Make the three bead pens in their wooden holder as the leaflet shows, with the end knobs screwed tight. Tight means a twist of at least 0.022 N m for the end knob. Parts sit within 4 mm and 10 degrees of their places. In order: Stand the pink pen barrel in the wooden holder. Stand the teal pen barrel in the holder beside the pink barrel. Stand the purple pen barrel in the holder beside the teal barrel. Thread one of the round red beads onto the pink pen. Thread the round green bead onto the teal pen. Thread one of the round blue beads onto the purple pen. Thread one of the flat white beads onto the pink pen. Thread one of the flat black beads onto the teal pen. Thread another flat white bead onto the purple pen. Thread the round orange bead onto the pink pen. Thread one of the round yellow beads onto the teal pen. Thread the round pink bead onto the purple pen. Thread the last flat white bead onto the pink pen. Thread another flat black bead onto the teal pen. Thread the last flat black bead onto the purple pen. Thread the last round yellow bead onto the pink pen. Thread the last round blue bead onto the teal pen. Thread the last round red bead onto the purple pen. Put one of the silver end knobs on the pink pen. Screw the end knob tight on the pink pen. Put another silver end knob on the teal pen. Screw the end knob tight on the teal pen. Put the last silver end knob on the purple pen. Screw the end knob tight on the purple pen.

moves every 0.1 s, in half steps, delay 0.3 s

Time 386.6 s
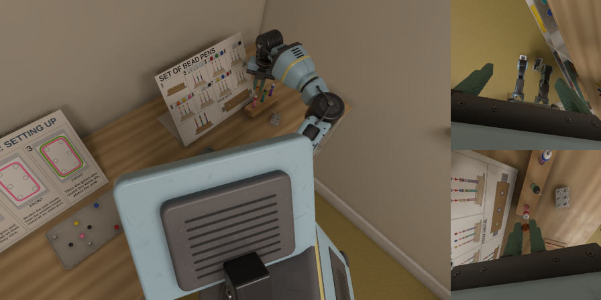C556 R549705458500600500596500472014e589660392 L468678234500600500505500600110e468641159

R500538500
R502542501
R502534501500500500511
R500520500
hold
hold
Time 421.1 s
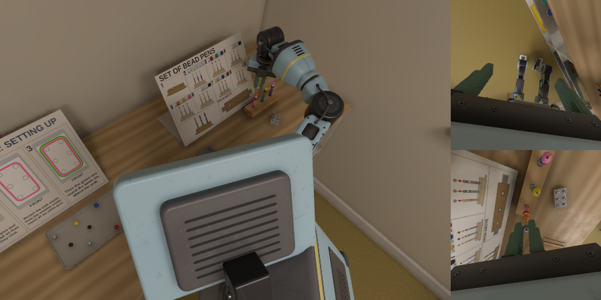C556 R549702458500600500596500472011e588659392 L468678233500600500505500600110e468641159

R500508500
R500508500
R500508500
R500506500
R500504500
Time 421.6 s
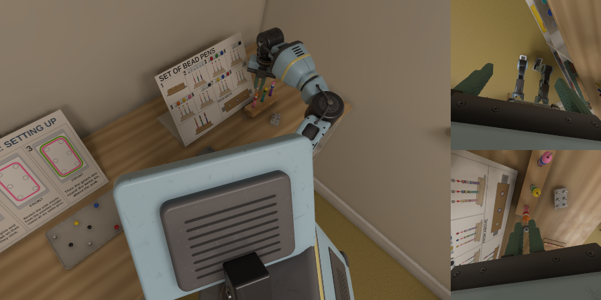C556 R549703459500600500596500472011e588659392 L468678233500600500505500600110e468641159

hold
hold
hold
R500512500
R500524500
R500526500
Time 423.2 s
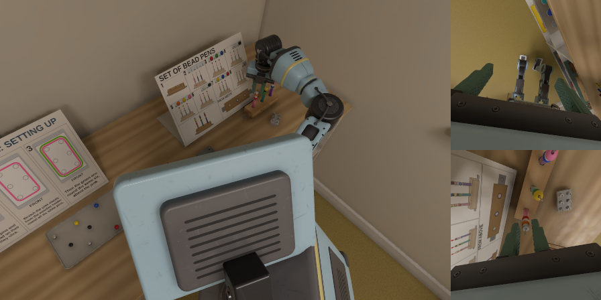C556 R549710459500600500596500472021e589661392 L468678233500600500505500600110e468641159

R437488443
R428508433500500500500e505504497
R423516427e502508501
R421516427e497502503
R421516427e488504511
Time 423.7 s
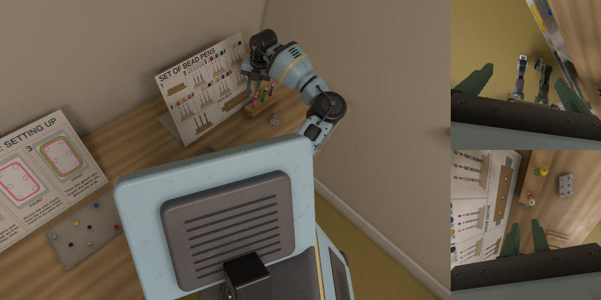C556 R541701450500600500596500472021e589658391 L468678233500600500505500600110e468641159

R423516427
R423516429
R423516427
R421516427
R421518427e454510531
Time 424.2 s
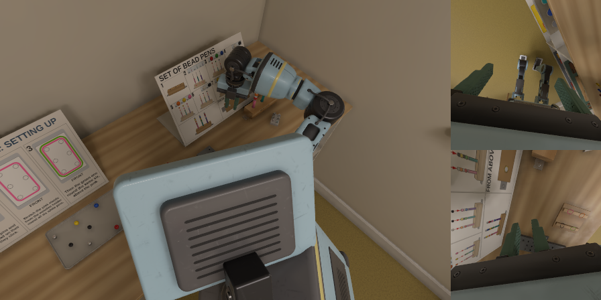C556 R520706430500600500596500472021e587659393 L468678233500600500505500600110e468641159

R423518429e444514534
R423516429e440516534
R423516427e427518534
R423516427
R423516427
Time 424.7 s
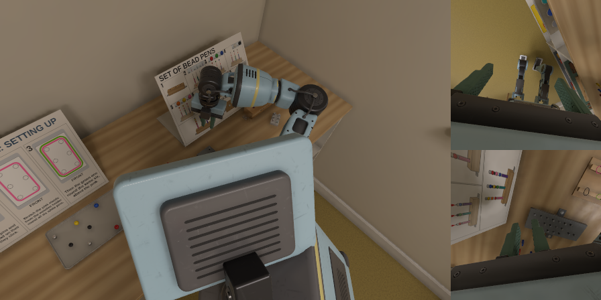C556 R499710410500600500596500472021e576660400 L468678233500600500505500600110e468641159

R423516427500500500500
R423516427
R423518429
R423518429
R423516427
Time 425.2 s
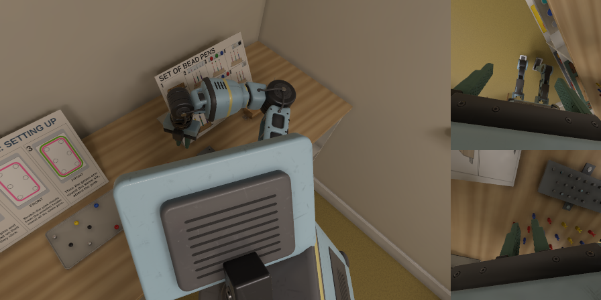C556 R478715390500600500596500472021e553667409 L468678234500600500505500600110e468641159

R423516427
R423516427e392536476
R423516427
R423516427
R423518427
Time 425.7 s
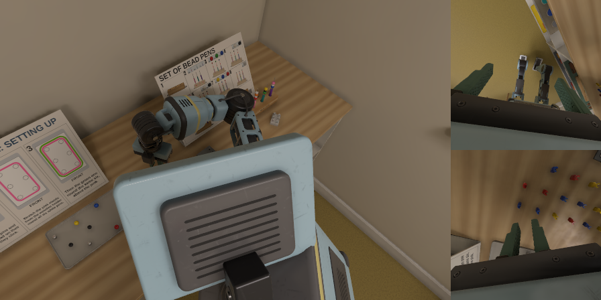C556 R457719370500600500596500472021e522680409 L468678234500600500505500600110e468641159

R423516427
R424516426e415502446
R423516427e419494441
R423516429e426500437
R425518428
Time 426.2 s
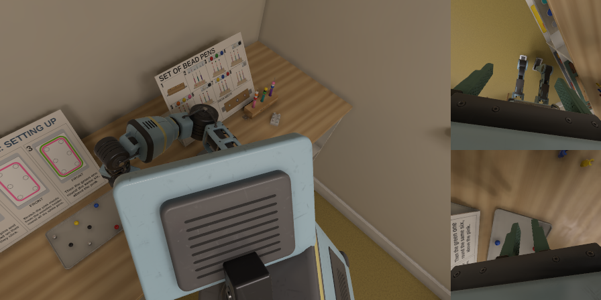C556 R434725348501600500596499472021e489688394 L468678234500600500505500600110e468641159

R430518434
R438518441
R455522459
R472524476
R486516491
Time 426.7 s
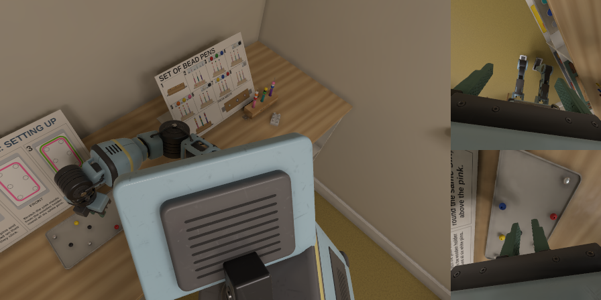C556 R415729330501600500596499472021e474688379 L468678233500600500505500600110e468641159

hold
hold
hold
R500500500
R500504500
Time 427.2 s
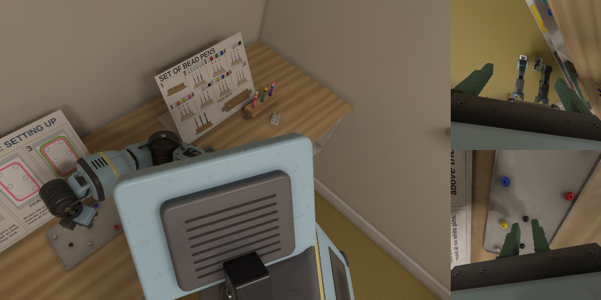C556 R408733324500600500596500472021e469690371 L468678234500600500505500600110e468641159

R500518500
R500532500
R500534500
R499526502
R500516500
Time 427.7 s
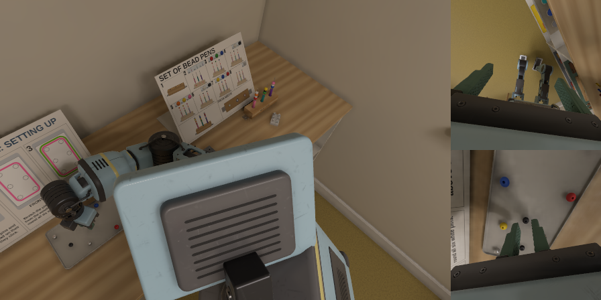C556 R408737324500600500596500472021e469691371 L468678233500600500505500600110e468641159

hold
hold
R500498500500500500479
hold
hold
hold
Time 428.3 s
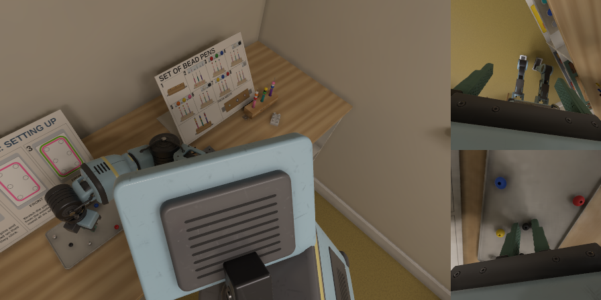C556 R408741324500600500596500472021e469693371 L468678233500600500505500600110e468641159

hold
hold
R500478500
R505454504
R523436520
R542434539
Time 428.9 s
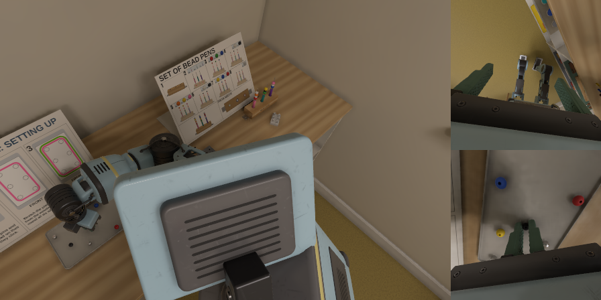C556 R408739324500600500596500472011e469692371 L468678234500600500505500600110e468641159

R560452559e545470566
R572472569e564472579
R579482573e575480578
R581486572
R579488573
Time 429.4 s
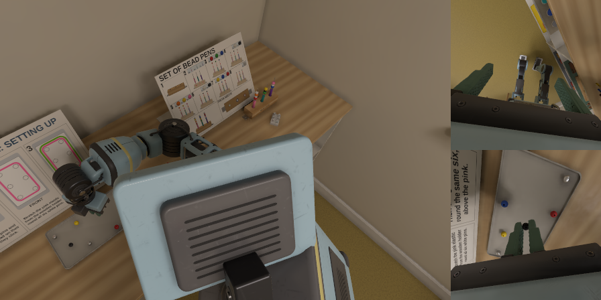C556 R419725334499600500596501472011e475686381 L468679233500600500505500600110e468641159

R579486573
R581486574
R581488574
R579486573
R579486573
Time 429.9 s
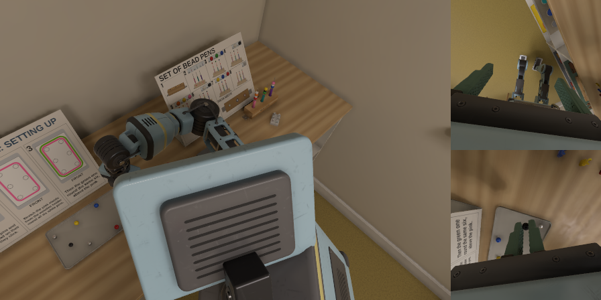C556 R440721354499600500596501472011e497682400 L468678234500600500505500600110e468641159

R579486573
R579486573
R579484573
R579486573
R579486573
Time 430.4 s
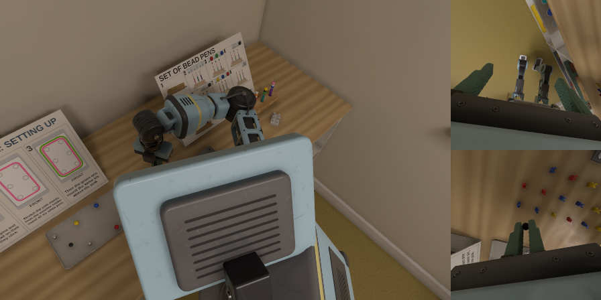C556 R462717374500600500596500472011e526676410 L468678234500600500505500600110e468641159

R577486573
R577486573e599480477
R579486573e590486471
R579484573e582488469
R577484573e577490467
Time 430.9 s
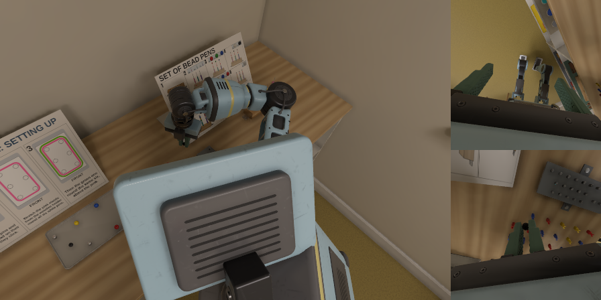C556 R485713396500600500596500473011e562667407 L468678233500600500505500600110e468641159

R577486573e562492468
R579486573e558494467
R579486573e551496469
R579486571e541500474
R579486571
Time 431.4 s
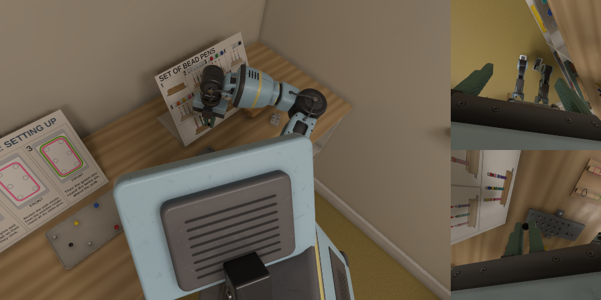C556 R504709414500600500596500472011e578665400 L468678233500600500505500600110e468641159

R579486573
R579486573
R577486573
R577486573e506502496
R577486573e501492496
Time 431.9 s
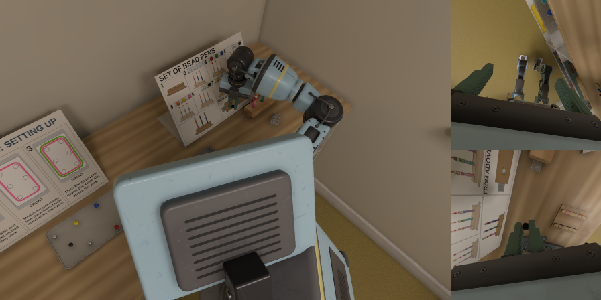C556 R528704437500600500596500472011e590664392 L468678233500600500505500600110e468641159

R577486573
R577484573
R572488569
R564496562
R543508542
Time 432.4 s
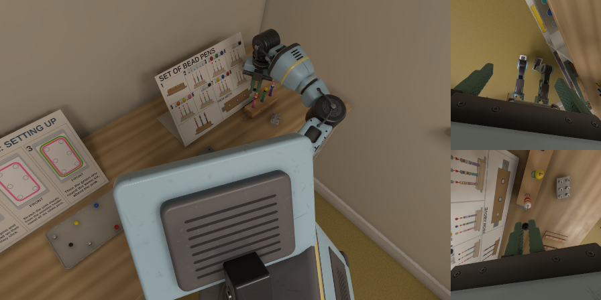C556 R549700457500600499596500472011e589661392 L468678233500600500505500600110e468641159

R523518525
R509514511
R501506503
hold
hold
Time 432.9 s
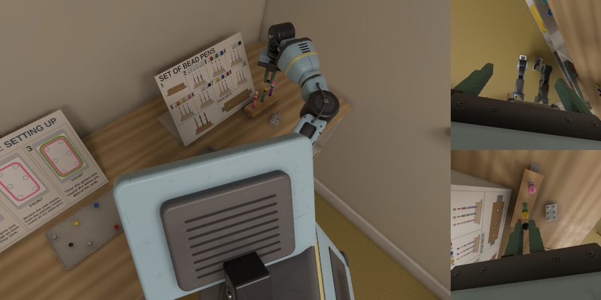C556 R560702467500600500596500472011e585661395 L468678234500600500505500600110e468641159

R498502499
R498504499
R498506499
R500508500
R500508500
R500508500
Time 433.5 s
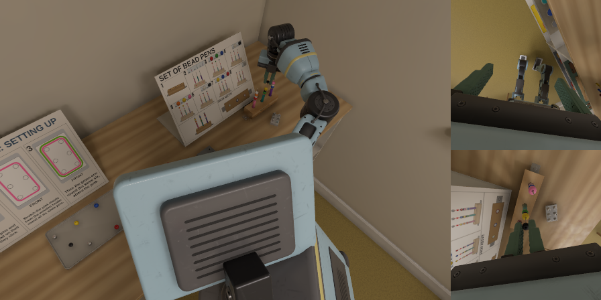C556 R560703467500600500596500472011e586661395 L468678233500600500505500600110e468641159

hold
hold
hold
R500512500
R499524502
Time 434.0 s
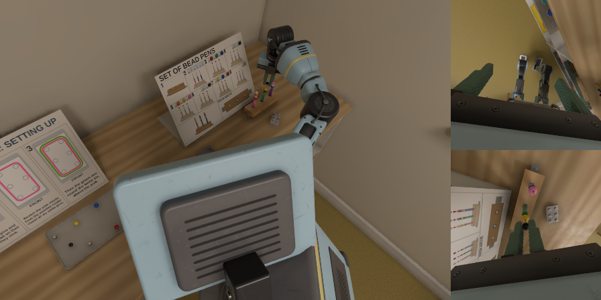C556 R560705467500600500596500472011e586662394 L468678234500600500505500600110e468641159

R499526502
R499520502499500502510
R499512502
R500504500500500500500
hold
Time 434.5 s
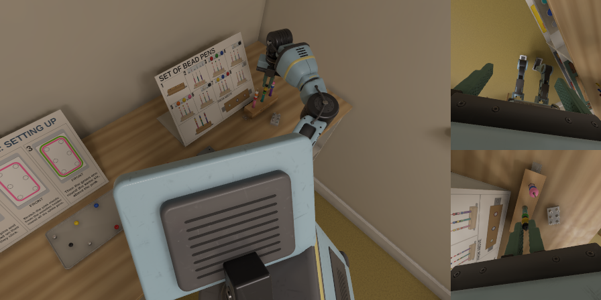C556 R559709467500600500596500472011e586663394 L468678234500600500505500600110e468641159

hold
hold
R499476502e494498504
R495454496
R475454475
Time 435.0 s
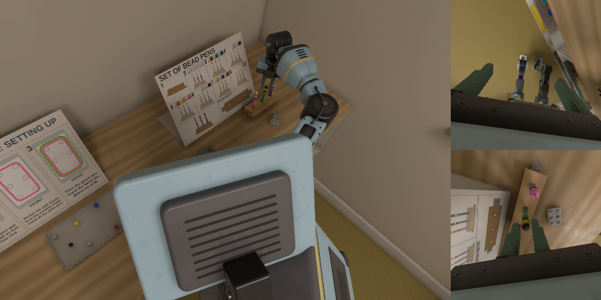C556 R559710467500600500596500472021e586664395 L468678233500600500505500600110e468641159

R454468455
R436488438
R425506428e519506487
R422514425e516512491
R420516424e508508494
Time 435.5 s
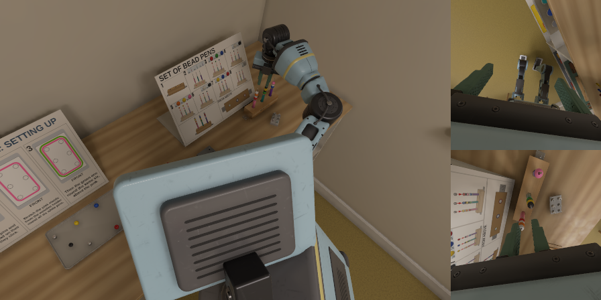C556 R552701460500600500596500472021e587661393 L468678233500600500505500600110e468641159

R420516424e500504500
R420516424e494504506
R420514424e488502511
R420516424e480502516
R420516424e474504521
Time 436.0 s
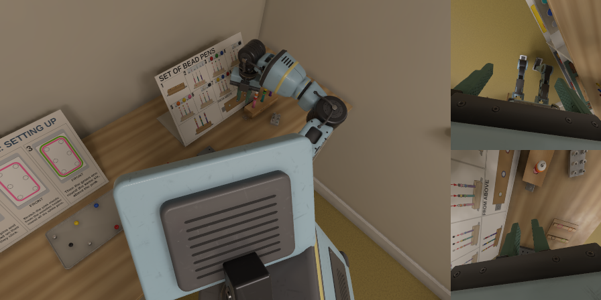C556 R531705439500600500596500472021e591662391 L468678233500600500505500600110e468641159

R422514425e466504524
R420514424e459504528
R420514424e447504533
R422514425e440506534
R421514427500500500500e433510536
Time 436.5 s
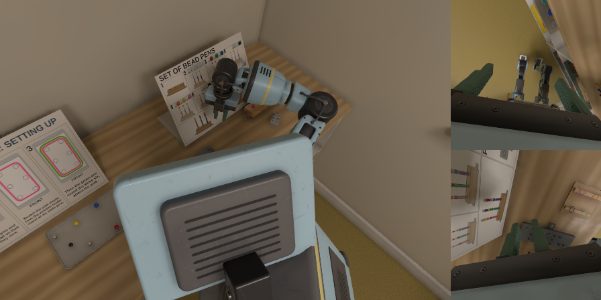C556 R510709418500600500596500472021e585663395 L468679233500600500505500600110e468641159

R421516427e425514536
R420516424
R420514424
R422514425
R422514425
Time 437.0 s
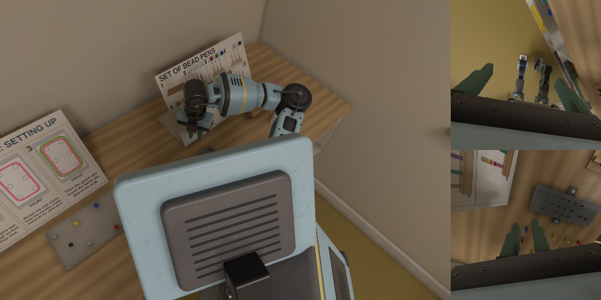C556 R488713398500600500596500472021e567665405 L468679234500600500505500600110e468641159

R422514425
R422514425
R420516424
R420516424e382534479
R422514425e388528470
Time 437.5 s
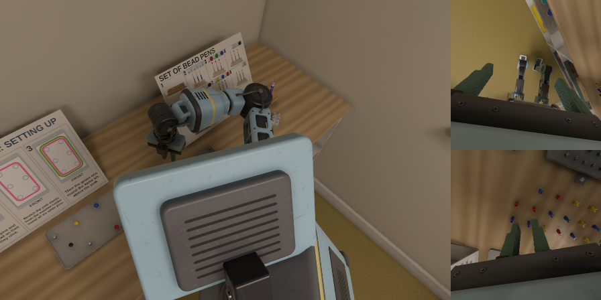C556 R467717377500600500596500472021e538673411 L468678234500600500505500600110e468641159

R422514425e394526464
R422516425
R422514425
R422514425
R422514425
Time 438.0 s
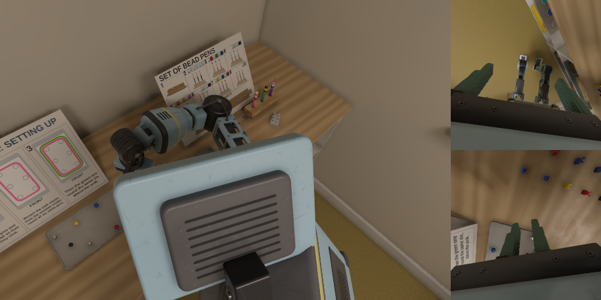C556 R443722354500600500596500472021e501684402 L468679233500600500505500600110e468641159

R422514425
R422514425
R422514425
R422516425
R422516425
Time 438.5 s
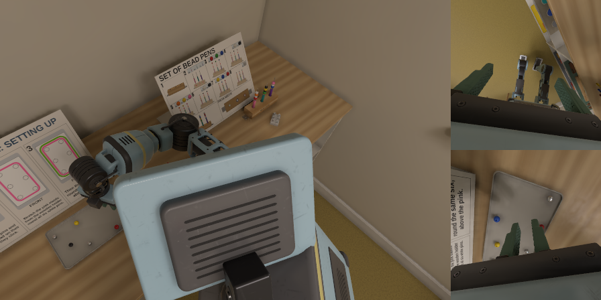C556 R424725335501600500596499472021e482687388 L468678234500600500505500600110e468641159

R426516431
R434516440
R452520456
R469522475
R486516491
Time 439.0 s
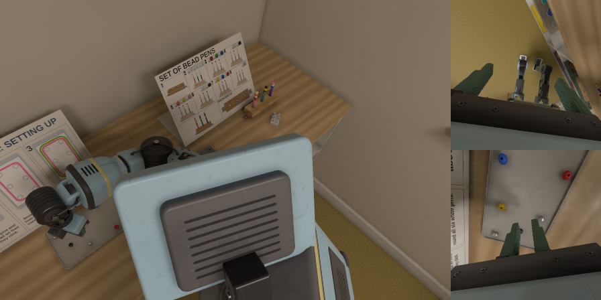C556 R404729315501600500596499472021e464688364 L468678233500600500505500600110e468641159

R496506499
hold
R500500500
R500502500
R498518499
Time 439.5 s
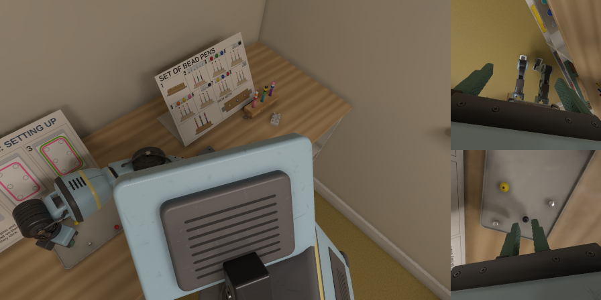C556 R398733309500600500596500472021e460688354 L468678234500600500505500600110e468641159

R497532501
R497534501
R500528500
R501516498
R500504500
hold
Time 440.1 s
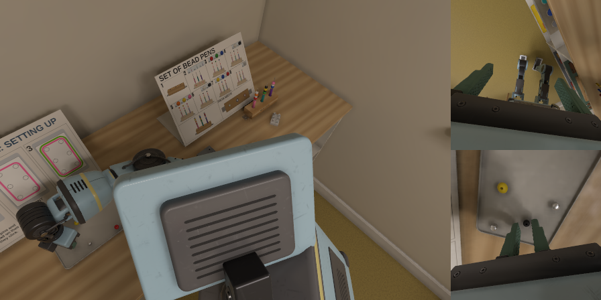C556 R397738309500600500596500472021e460690354 L468678234500600500505500600110e468641159

R500500500500500500479
hold
hold
hold
hold
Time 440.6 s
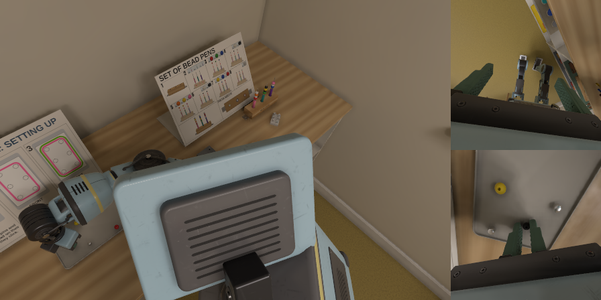C556 R398740309500600500596500472012e461691354 L468678233500600500505500600110e468641159

hold
R501476503
R508454507
R530446529
R556454553
R570466568
R576480574
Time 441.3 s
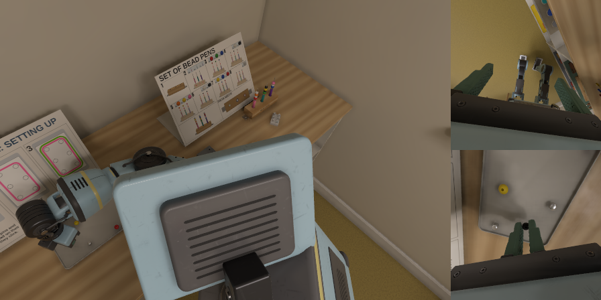C556 R399734310500600500596500472011e461689355 L468678233500600500505500600110e468641159

R579486578e563488593
R579486578e570474591
R580484576e574478582
R582486576e577488573
R580486576e584490569
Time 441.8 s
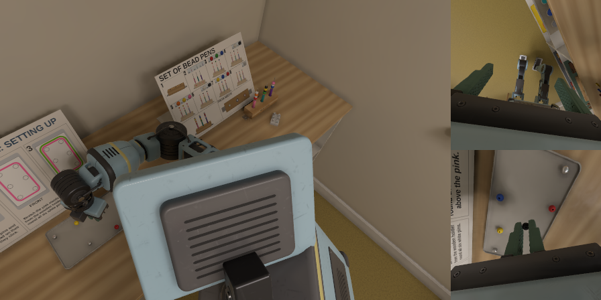C556 R418726330499600500596501472011e473687379 L468678234500600500505500600110e468641159

R579488578e592486565
R579488578
R580486576
R580486576
R579486578
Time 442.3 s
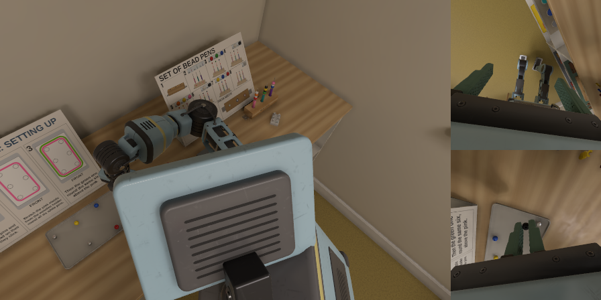C556 R442722353499600500596501472011e501682402 L468678234500600500505500600110e468641159

R579486578
R580486576
R578484575
R578484575
R580486576
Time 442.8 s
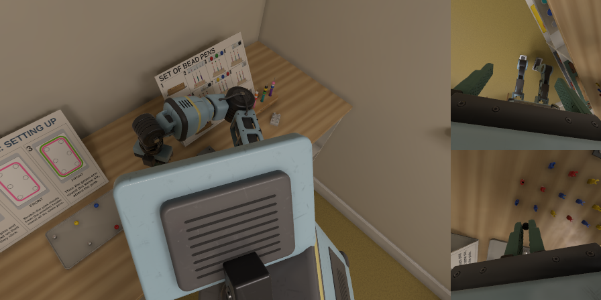C556 R462718372500600500596500472011e525677410 L468678234500600500505500600110e468641159

R580486576
R578486575
R578486575
R577486577e585486468
R578486575e575494466
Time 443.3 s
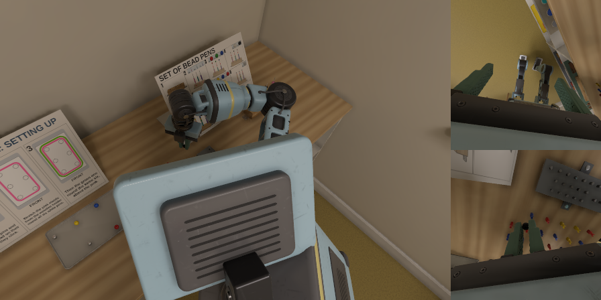C556 R485714395500600500596500472011e562667407 L468678234500600500505500600110e468641159

R580486576e567494466
R580486576e558494467
R578486575e548496470
R578486575e539498473
R578486575e531498477
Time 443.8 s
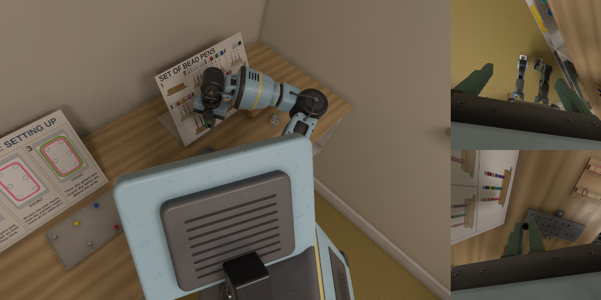C556 R507710416500600500596500472011e582664398 L468678233500600500505500600110e468641159

R578486575e523498482
R578486575
R580486576
R580486576
R578486575e497498501
